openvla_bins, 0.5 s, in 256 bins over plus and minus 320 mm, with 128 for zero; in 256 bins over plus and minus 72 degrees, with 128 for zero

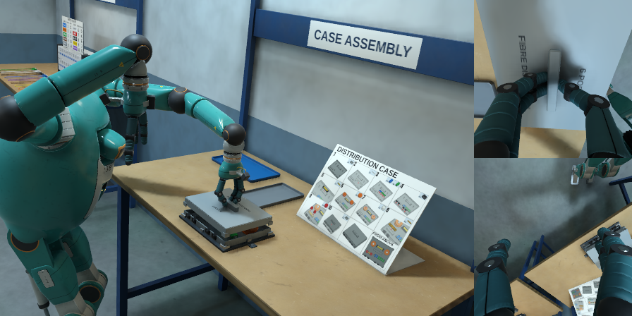R -249 -24 1156, -9 93 35, -2 -35 94, 126, tips 0 -75 146, 12 74 147, -12 74 147. L -29 144 1586, -9 93 35, -79 15 -59, 10, tips 0 14 146, 12 -13 147, -12 -14 147. Base. Camera 780, 9 -93 -34

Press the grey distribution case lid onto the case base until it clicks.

128 128 128 128 128 128 255 128 128 128 128 128 128 128 128 128 128 137 132 128 127 127 0 128 126 127 128 129 127 128 130 127 128 128 128
